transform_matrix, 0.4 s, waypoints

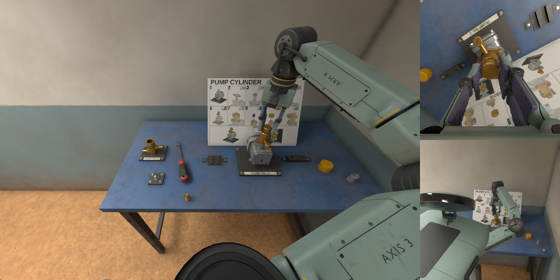R 704 -43 198, 0 0 -100, 24 97 0, 29. Base. Camera 235 24 532, 70 21 -69, 29 -96 0
matrix: -0.972 0.235 0.002 0.704 0.235 0.972 0.003 -0.043 -0.002 0.003 -1.000 0.198; gripper: 0.029
base: 0.000 0.000 0.000

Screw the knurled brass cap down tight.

matrix: -0.851 0.525 0.003 0.705 0.525 0.851 0.002 -0.042 -0.002 0.003 -1.000 0.198; gripper: 0.020
